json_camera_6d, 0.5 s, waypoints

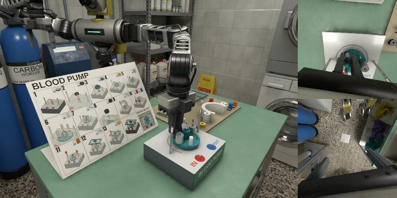R -507 -256 890, -1 92 40, 96 13 -26, 110. L 85 96 601, -1 92 39, 80 -23 55, 18. Base. Camera 440, 1 -92 -40
{"right": {"position": [-0.507, -0.256, 0.890], "rotation": [0.293, -0.376, 0.879, 0.956, 0.127, -0.264], "gripper": 0.110}, "left": {"position": [0.085, 0.096, 0.601], "rotation": [-0.593, -0.324, 0.737, 0.805, -0.225, 0.549], "gripper": 0.018}, "base": [0.000, 0.000, 0.000]}

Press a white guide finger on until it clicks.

{"right": {"position": [-0.507, -0.256, 0.890], "rotation": [0.293, -0.376, 0.879, 0.956, 0.127, -0.264], "gripper": 0.110}, "left": {"position": [0.085, 0.080, 0.594], "rotation": [-0.593, -0.325, 0.737, 0.805, -0.226, 0.549], "gripper": 0.018}, "base": [0.000, 0.000, 0.000]}
